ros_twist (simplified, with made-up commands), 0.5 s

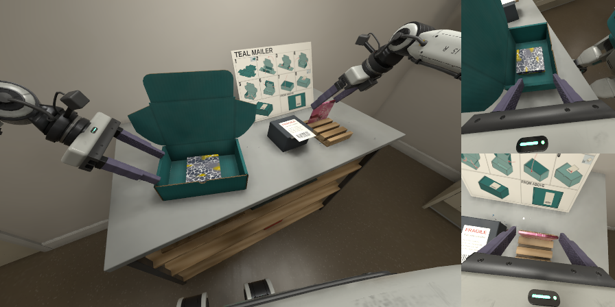R 654 -496 119, 48 13 -87, 26 -96 0, 117. L 448 138 95, 0 -65 -76, -100 0 0, 80. Base. Head -10 46. Camera 149 -14 419, 69 -12 -72, -17 -98 0

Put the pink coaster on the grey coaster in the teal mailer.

right_twist: {linear: {x: -0.006, y: -0.002, z: 0.056}, angular: {x: 0.00, y: 0.00, z: 0.00}}
right_gripper: {position: 0.103}
left_twist: {linear: {x: 0.000, y: 0.000, z: 0.000}, angular: {x: 0.00, y: 0.00, z: 0.00}}
left_gripper: {position: 0.080}
cmd_vel: {linear: {x: 0.000, y: 0.000}, angular: {z: 0.000}}
head: {pan: 0.00, tilt: 0.00}
